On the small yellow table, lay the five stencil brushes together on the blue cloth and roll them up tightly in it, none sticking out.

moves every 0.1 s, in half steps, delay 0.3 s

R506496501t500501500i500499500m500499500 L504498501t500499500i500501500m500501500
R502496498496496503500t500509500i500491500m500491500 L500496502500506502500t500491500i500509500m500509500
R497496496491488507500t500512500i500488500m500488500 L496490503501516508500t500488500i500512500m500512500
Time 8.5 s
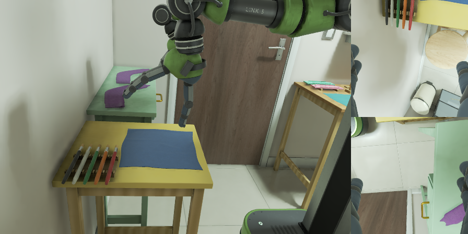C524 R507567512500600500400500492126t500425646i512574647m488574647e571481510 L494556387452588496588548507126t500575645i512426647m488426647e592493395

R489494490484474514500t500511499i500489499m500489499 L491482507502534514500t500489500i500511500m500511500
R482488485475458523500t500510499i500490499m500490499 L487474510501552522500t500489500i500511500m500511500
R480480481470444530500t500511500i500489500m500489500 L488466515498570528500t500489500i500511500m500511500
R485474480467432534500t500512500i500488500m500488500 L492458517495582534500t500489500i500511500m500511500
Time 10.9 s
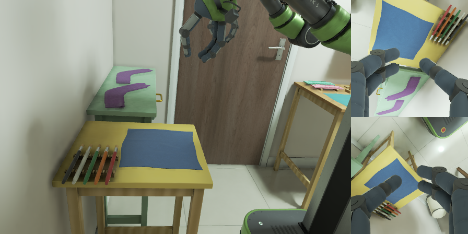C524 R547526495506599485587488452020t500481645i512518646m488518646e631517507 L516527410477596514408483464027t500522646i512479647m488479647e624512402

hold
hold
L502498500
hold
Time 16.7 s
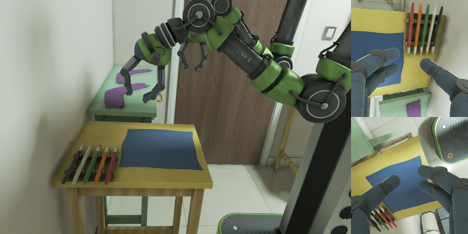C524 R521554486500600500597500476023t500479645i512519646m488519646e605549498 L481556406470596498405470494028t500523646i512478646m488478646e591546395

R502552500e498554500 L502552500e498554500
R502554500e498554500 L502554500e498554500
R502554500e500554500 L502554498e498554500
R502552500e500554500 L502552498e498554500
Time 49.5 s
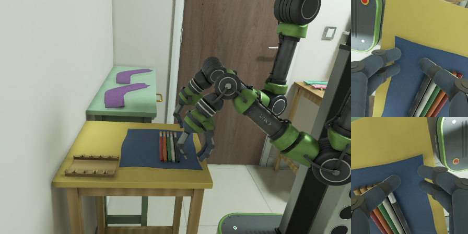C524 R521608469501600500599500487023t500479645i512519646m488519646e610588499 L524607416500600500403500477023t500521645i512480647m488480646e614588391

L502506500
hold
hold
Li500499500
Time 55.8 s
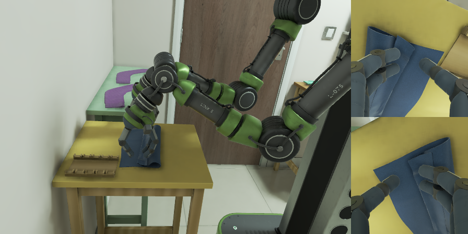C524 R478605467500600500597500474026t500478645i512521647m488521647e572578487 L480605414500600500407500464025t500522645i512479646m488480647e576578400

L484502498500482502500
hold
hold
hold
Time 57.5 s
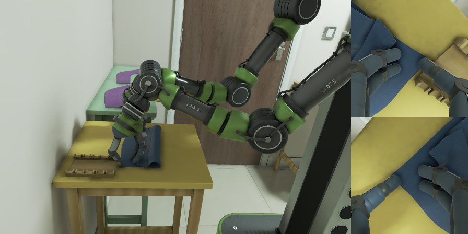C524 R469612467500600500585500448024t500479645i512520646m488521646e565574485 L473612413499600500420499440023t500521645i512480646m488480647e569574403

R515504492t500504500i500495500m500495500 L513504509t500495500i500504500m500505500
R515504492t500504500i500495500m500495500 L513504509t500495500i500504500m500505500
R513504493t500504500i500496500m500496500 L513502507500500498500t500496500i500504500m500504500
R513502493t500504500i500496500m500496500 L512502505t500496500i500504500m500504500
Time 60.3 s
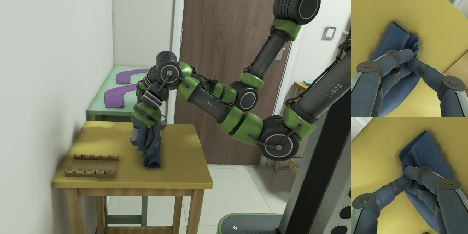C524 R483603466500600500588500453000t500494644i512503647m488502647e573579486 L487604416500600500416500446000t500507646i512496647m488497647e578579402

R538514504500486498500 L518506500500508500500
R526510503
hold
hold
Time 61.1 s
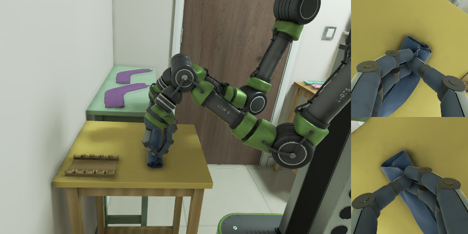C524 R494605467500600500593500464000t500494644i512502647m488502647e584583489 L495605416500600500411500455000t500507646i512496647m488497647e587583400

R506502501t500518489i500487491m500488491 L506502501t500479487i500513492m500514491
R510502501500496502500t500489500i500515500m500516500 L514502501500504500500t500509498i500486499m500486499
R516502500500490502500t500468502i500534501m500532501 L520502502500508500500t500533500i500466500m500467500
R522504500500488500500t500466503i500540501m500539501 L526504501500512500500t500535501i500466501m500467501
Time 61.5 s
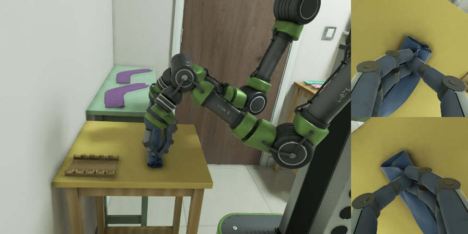C524 R494605467501600500593499464000t500494644i512502647m488502647e584583489 L495605416500600500411500455000t500507646i512496647m488497647e587583400

R526504501500486500500t500470501m500530500 L530506501500514500500t500529500i500472500m500470500
R530506501500486500500t500486499i500514499m500515499 L532506501500514500500m500485499
R534508502500486500500i500504499 L534508502500512500500t500505500i500494500
R538508502 L538508502500510500500
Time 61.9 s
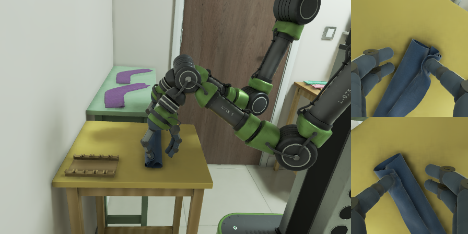C524 R496606467500600500595500468042t500470646i512529648m488528648e587584490 L498606416500600500409500458043t500531646i512470647m488472647e590583399

R542510502 L542508502
R546510503 L546510503
R550510503 L548510501
R552506503 L552506501
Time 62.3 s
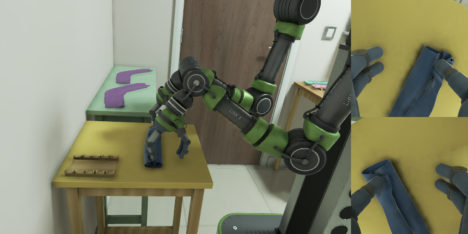C524 R502608467500600500597500475070t500456645i512543647m488543647e592586492 L504608417500600500406500465070t500544645i512457647m488457646e595585398

R552496503 L552496501
R545472511500500502500 L547472493
R534444520502498504500 L538444482500500504500
R519418534503496512500 L521418468497502512500
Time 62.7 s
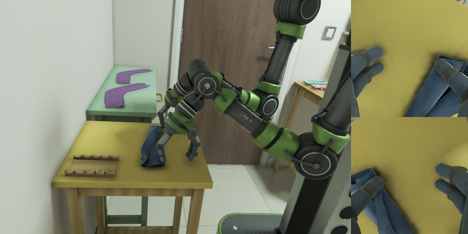C524 R510609468500600500597500475070t500456645i512543647m488543647e599587495 L512609417500600500406500466070t500544645i512457647m488457646e602587396

R505402545506494519500 L509404455494504519500
R494394554507494527500 L500394446491506525500
R490396553507494529500 L496396443489508527500
R492424539506496523500 L496424457492506521500
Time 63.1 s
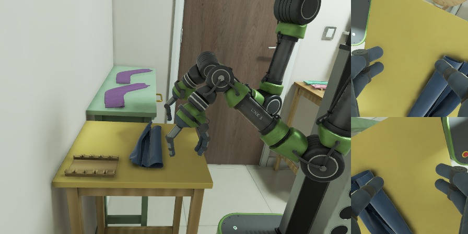C524 R515602470497600500597503476070t500456645i512543647m488543647e603588496 L517602415497600499406497466070t500544645i512457647m488457646e606587394

L499458476
R499484508
hold
hold
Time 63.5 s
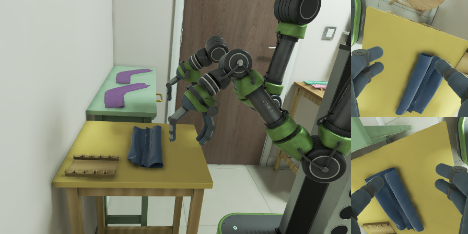C524 R513585479482598504596519480070t500456645i512543647m488543647e603588497 L516585405482598495406481471070t500544645i512457647m488457646e606587393

hold
R481508494498500496500t500509500i500492500m500492500 L481508506500498498500t500492500i500508500m500509500
R459516486499500494500t500512500i500488500m500488500 L461518512503496494500t500488500i500512500m500512500
R442524480499500492500t500512500i500488500m500488500 L444524516503492492500t500488500i500512500m500512500
R436526479499500492500t500512500i500488500m500488500 L438526518503492490500t500488500i500512500m500512500
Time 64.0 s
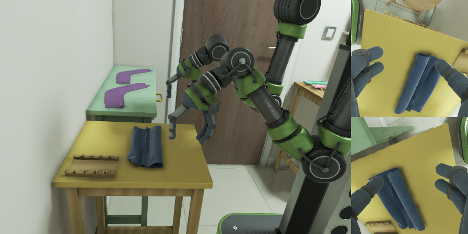C524 R512584480481598504596520480070t500456645i512543647m488543647e603588497 L516584405481598494406480471070t500544645i512457647m488457646e606587393

R436526479497500490500t500512500i500488500m500488500 L438526518503492490500t500488500i500512500m500512500
R438526479497502490500t500512500i500488500m500488500 L440526518505492490500t500488500i500513500m500512500
R438526477497502492500t500503499i500497499m500497499 L440526518505492490500t500496499i500503499m500503499
R438526477497502492500t500513496i500489497m500489497 L438526518505492492500t500486495i500511497m500511497
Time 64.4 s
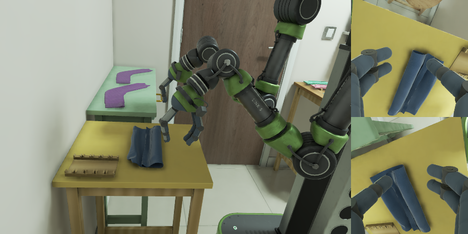C524 R506587477484599504597516480047t500468645i512532647m488531647e595586494 L510587407485599495407484468047t500532646i512468647m488468647e599586396

R436526477497500492500t500502500i500498500m500498500 L438526518503492492500t500498499i500502499m500501499
R436526479497500492500t500512496i500490497m500490497 L438526518503492492500t500489496i500510497m500509498
R438526479499500492500t500498502i500500501m500501501 L440526518503492490500t500503503i500499502m500500502
R438524479499502492500t500505499i500496499m500495499 L440526518505494492500t500497500i500503500m500503500
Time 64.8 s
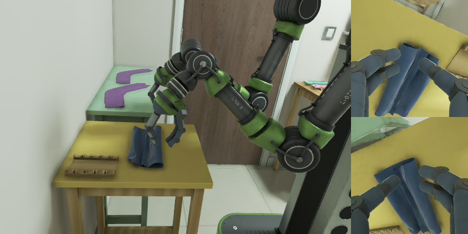C524 R494592473491600502597509479022t500480644i512520646m488519646e586584491 L498592410491600497408491463021t500519644i512481646m488481646e589583398

R442526480499502492500t500495503i500504502m500504502 L444526516505494492500t500505503i500497502m500497502
R448526482499500494500t500496502i500503502m500503502 L450528513503494494500t500504501m500498501
R455530485498500496500 L457532510
R461534488m500501500 L463534508
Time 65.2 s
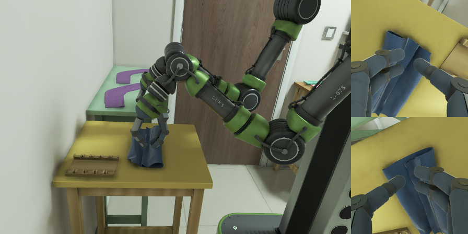C524 R483597470496600501598504479011t500486644i512514645m488514645e576580489 L487597413497600498409497459012t500514644i512485646m488485646e580580400

R465538490 L467536507
R471536491 L471534505502500500500
R481526494 L481526504
hold
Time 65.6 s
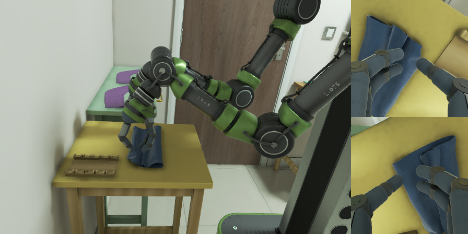C524 R475602467500600501598500478018t500482646i512517647m488517647e569577487 L479602415500600499410500457017t500518645i512484647m488483647e574576402

hold
hold
hold
R502516498 L502516500
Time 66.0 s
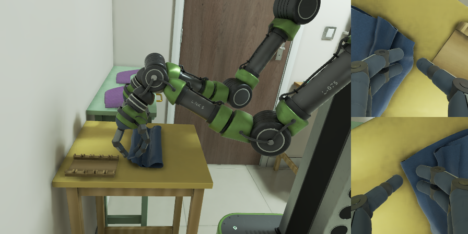C524 R471607466500600500598500478018t500482646i512517647m488517646e567576486 L475607416500600500410500457018t500518645i512484647m488483647e572575402

R504532498 L502530498
R504536498 L504534498
R504528500 L504526498
L502514500
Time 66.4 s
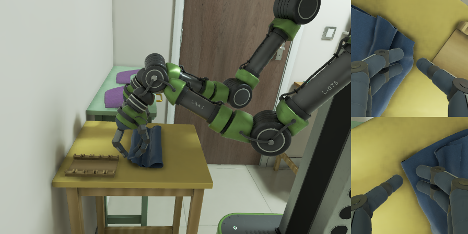C524 R471607466500600500598500478018t500482646i512517647m488517646e567576486 L475607416500600500410500457018t500518645i512484647m488483647e572575402

hold
hold
hold
R506502499t500504500i500496500m500497500 L506504503t500497500i500504500m500504500
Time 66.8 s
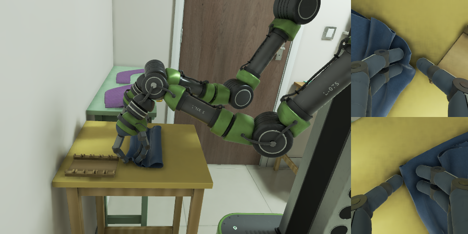C524 R471612466500600500598500478018t500482646i512517647m488517646e569577487 L476612416500600500410500457018t500518645i512484647m488483647e573576402

R512502497t500505500i500495500m500496500 L512504505t500496500i500505500m500505500
R514502497t500505500i500495500 L514504505t500496500m500505500
R514502497t500505500i500495500m500496500 L514504505t500496500i500504500m500504500
R512502497t500505500i500496500m500496500 L512504503t500496500i500504500m500504500
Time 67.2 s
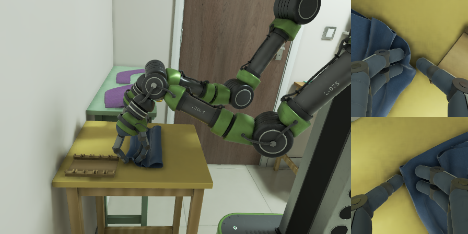C524 R471612466500600500598500478014t500484646i512515647m488515646e569577487 L476612416500600500410500457015t500517645i512485646m488485646e573576402

Rt500505500i500496501m500496501 L510504503t500496501i500503501m500503501
R508502499t500505500i500496501m500496501 L508504503t500496500i500503501m500503501
R508502499t500506500i500495500m500496500 L508504503t500495500i500504501m500504501
Rt500506500i500494500m500495500 L506502503t500494500i500504500m500504500
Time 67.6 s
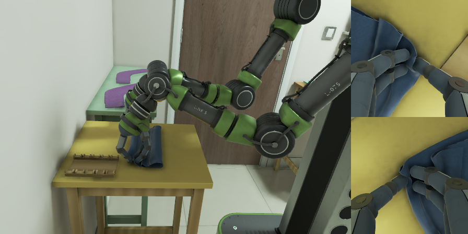C524 R473612465499600500598501478003t500490646i512509646m488510646e570578487 L477612417500600500410500457004t500512645i512492646m488491646e574577402

R504500500t500506500i500494500m500495500 L506500501t500495500i500504500m500505500
R506494501t500503499i500494499m500495500 L506494501i500505500m500505500
R510488501t500509496i500493497m500494498 L510488501t500486493i500511495m500510495
R514480501t500523488i500482491m500484492 L514478501t500473484i500520489m500520489
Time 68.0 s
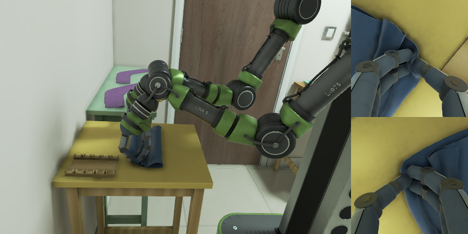C524 R474612465499600500598501478000t500493647i512506648m488506647e571578487 L478612417500600500410500457000t500509646i512495647m488495647e575577402

R518470502t500533479i500474485m500476486 L518470500t500465476i500527483m500527483
R522468500t500536475i500471482m500474484 L522468500
R524470501 L524472501
R518480500t500534475 L518480502m500526484
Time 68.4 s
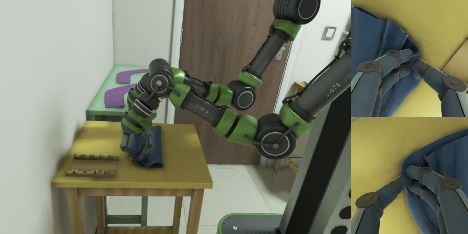C524 R475610465500600500598500478000t500494647i512505648m488505647e572578487 L479610417500600500410500457000t500508646i512496647m488496647e575577402

hold
Rt500534476
hold
L502498498
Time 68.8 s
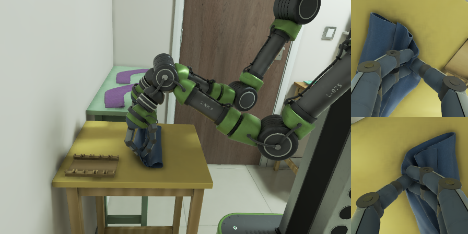C524 R478606465499600500598501478000t500495646i512505648m488504647e573579487 L483606417500600500410500457000t500507646i512497647m488496647e577578402

hold
R512492501 L512496499
R528484503500502500500 L528490501500502500500
R544478505500504500500 L544488503500504500500
R554478506500506500500 L552488501
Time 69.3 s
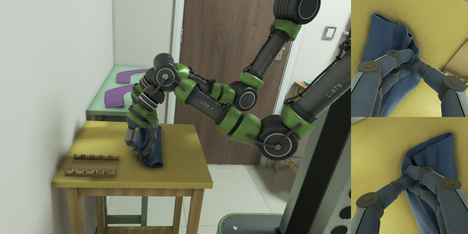C524 R478606465500600500598500478000t500495646i512505648m488504647e573579487 L483606417500600500410500457000t500507646i512497647m488496647e577578402

R556486506500508500500 L554494500500504500500
R554498506500508498500 L548500499500504500500
R548504505500506498500 L542506500500506500500
R542508504500506500500 L536508500
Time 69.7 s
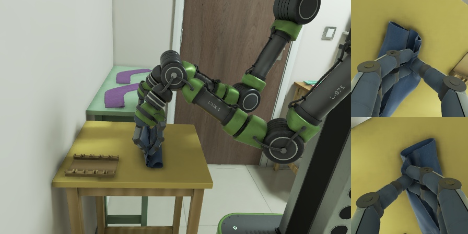C524 R485603466500600500597500476000t500495646i512505648m488504647e577581488 L489604418500600500409500458000t500507646i512497647m488496647e581580401

R536510504500506500500 L528506501
R532512503
R526510503
R516506502500502500500
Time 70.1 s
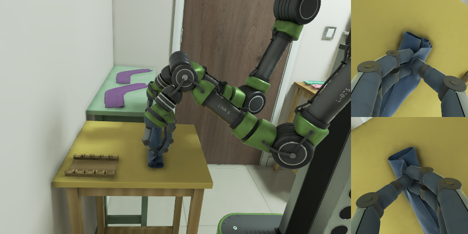C524 R493604467500600500596500472000t500495646i512505648m488504647e583583489 L496605418500600500408500460000t500507646i512497647m488496647e587583400

hold
hold
hold
R502500500 L504498500t500471481i500522487m500522487
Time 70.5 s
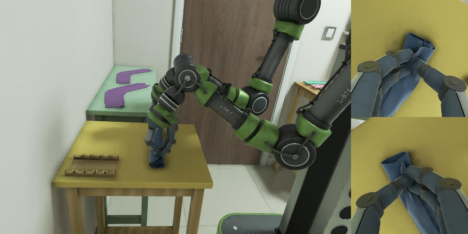C524 R496605467500600500596500471000t500495646i512505648m488504647e587584490 L497605418500600500408500461000t500507646i512497647m488496647e589583399

L506498501t500490492i500504495m500504495
L508496501500502496500t500513499i500483500m500483500
L508492501503504492500t500522500i500481500m500476500
L506484503505506488500t500525502i500474501m500475501
L502476504506508483500t500513501i500485501m500487501
L495470506508510479500t500504500i500493500
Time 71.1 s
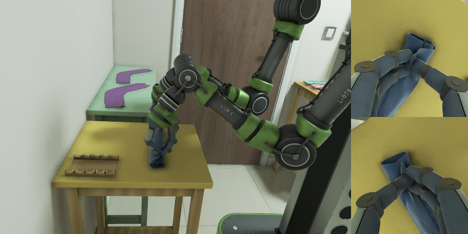C524 R496605467500600500596500470000t500495646i512505648m488504647e587584490 L498605418500600500408500461000t500507644i512496646m488495645e589583399

L487470507508512477500t500499500
L477480512509514475500m500501500
L468490517508514477500
L464506518506514479500
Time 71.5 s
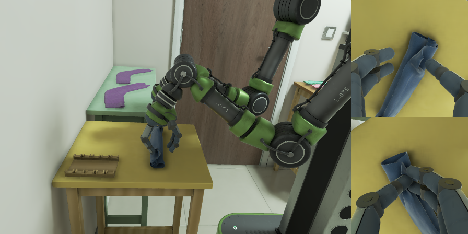C524 R496605467500600500596500470000t500495646i512505648m488504647e587584490 L498602419509600503407510465041t500530645i512471647m488471647e584581400

L466520517506510483500
L478530514503508488500
L493532511
L509524507
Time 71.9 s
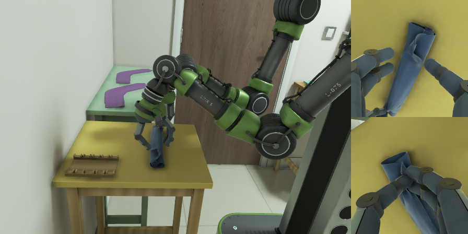C524 R496605467500600500596500470000t500495646i512505648m488504647e587584490 L494600421523597507407524473040t500529645i512472646m488472647e574576402

L520512504
L526498503
L530488501
L534486502
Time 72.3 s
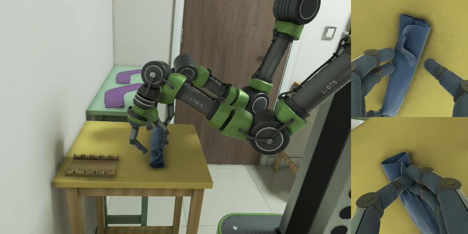C524 R496605467500600500596500470000t500495646i512505648m488504647e587584490 L491605423529595507407530476040t500529645i512472646m488472647e571575402

L538488500
L540492502
L542498502
L544504503
